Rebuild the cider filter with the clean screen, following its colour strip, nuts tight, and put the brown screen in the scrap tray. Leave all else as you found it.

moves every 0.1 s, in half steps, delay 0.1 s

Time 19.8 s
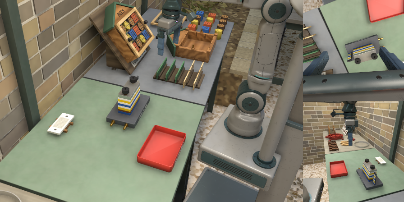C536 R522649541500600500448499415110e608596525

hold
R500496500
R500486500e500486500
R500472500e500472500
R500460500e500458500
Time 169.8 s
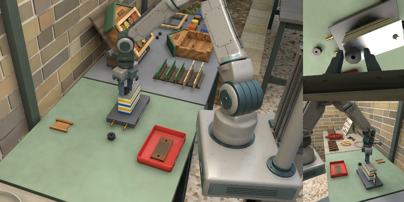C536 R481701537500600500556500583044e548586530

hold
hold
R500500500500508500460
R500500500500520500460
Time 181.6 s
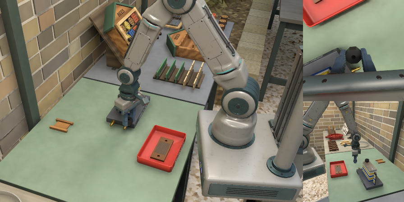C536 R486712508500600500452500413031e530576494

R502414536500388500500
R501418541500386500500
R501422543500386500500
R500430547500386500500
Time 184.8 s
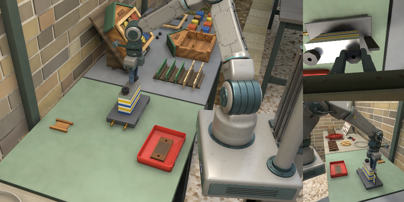C536 R488700559500600500533500594031e562595545

R500508500500558500500
R500508500500598500500
R502508500500622498500
R500508500500628498500e462470457
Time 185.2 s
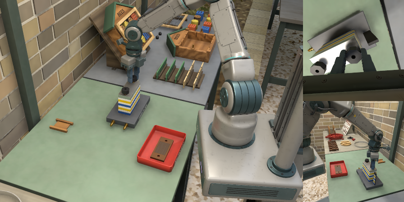C536 R488700559500600500571500570031e560593542

R500508500500630500500
R500508500500630500500
R500508500498630500500
R500508500498630500500
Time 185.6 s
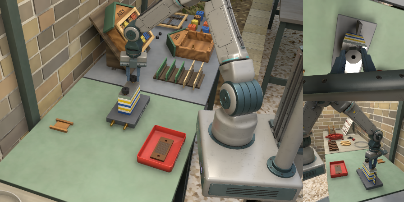C536 R488700559500600500599500490031e553587534

R500508500498630500500
R500508500498628500500
R500508500498628500500
R500508500498630500500
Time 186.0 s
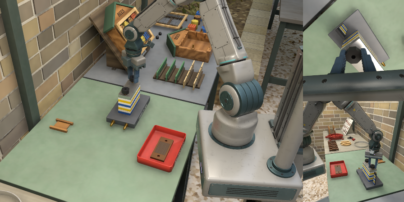C536 R488700559500600500555500417031e546584527

R500508500500630500500
R500508500500630500500
R500508500498630500500e473498477
R500508500500630500500e473500477
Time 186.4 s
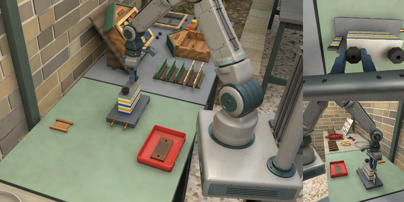C536 R488700559500600500460500408031e539582519

R500508498500630500500
R500508498500630500500
R500508498500628500500
R500510500500628500500
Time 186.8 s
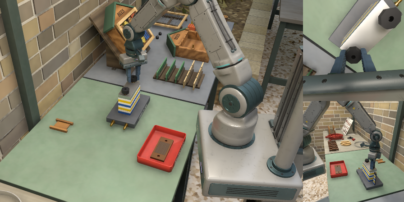C536 R488700559500600500407500462031e535581514

R500510500500630500500
R500510500500630500500
R500510500500630500500
R500510500500630500500
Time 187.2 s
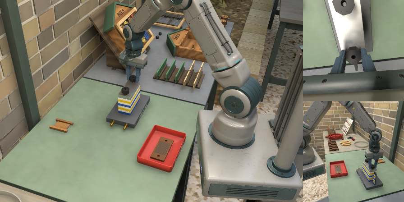C536 R488700559500600500412500547031e529582508

R500510500500630498500
R500510500500628498500e468512474
R500510500500628498500
R500510500500630498500
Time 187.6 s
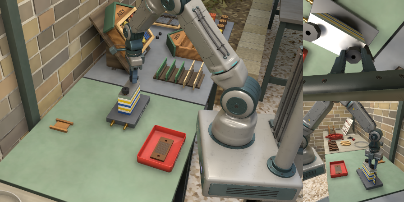C536 R488700559500600500491500600031e522584501

R500510500500630498500
R500510500500630498500
R500510500500630498500
R500512500500622498500e447540456
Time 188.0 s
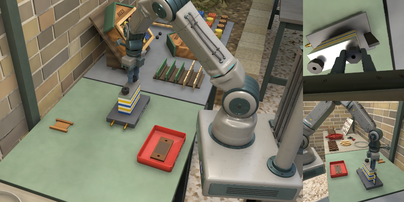C536 R488700559499600500564500577031e517586496

R500510500500580498500e455538465
R500510500498534498500e473524481
hold
hold
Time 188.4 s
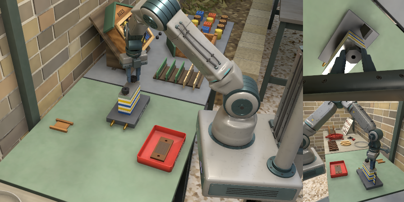C536 R488699559499600501591500541031e510591489

hold
R500510500500496498513
R500510500500482498500
R500510500498442500500
R500500500498402500500
